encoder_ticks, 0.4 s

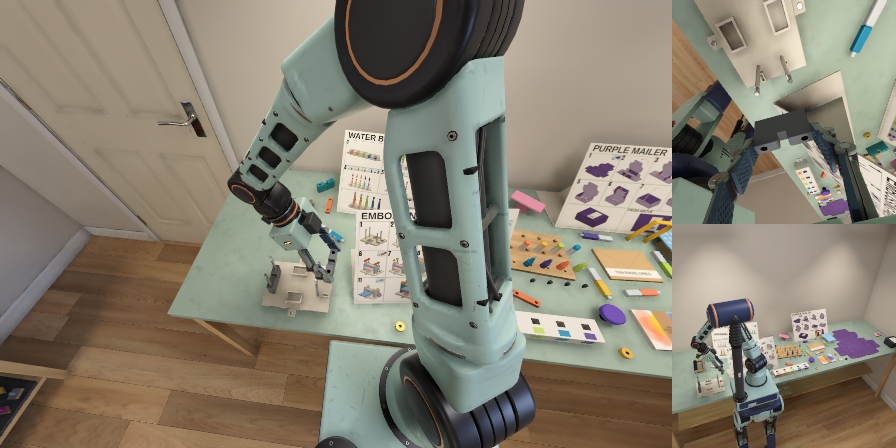R joints -28 29 26 118 -29 66 -11, 292 190 202, -5 -48 -88, 99 -11 0, 75. Torso joints 428. Base. Head 6 53. Camera -6 144 756, 60 6 -80, 11 -99 0
1732,2375,2343,3386,1718,2795,1921,75,428,0,0,2048,2117,2652

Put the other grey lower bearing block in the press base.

1708,2428,2361,3344,1677,2813,1927,67,428,0,0,2048,2117,2652
